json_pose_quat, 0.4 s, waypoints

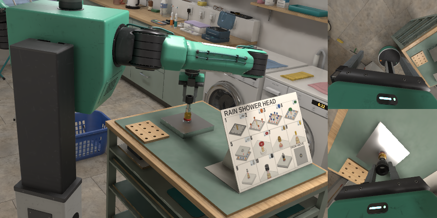R 572 -311 154, 0 0 -100, 20 -98 0, 35. L 609 294 406, 0 0 -100, 0 -100 0, 110. Base. Camera -1070 -595 837, 89 22 -41, 27 -96 7
{"right": {"position": [0.572, -0.311, 0.154], "rotation": [0.001, 0.995, 0.103, 0.000], "gripper": 0.035}, "left": {"position": [0.609, 0.294, 0.406], "rotation": [0.000, 1.000, 0.001, -0.001], "gripper": 0.110}, "base": [0.000, 0.000, 0.000]}

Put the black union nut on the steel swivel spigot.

{"right": {"position": [0.571, -0.312, 0.125], "rotation": [0.002, 0.990, 0.138, -0.001], "gripper": 0.029}, "left": {"position": [0.610, 0.293, 0.406]}}
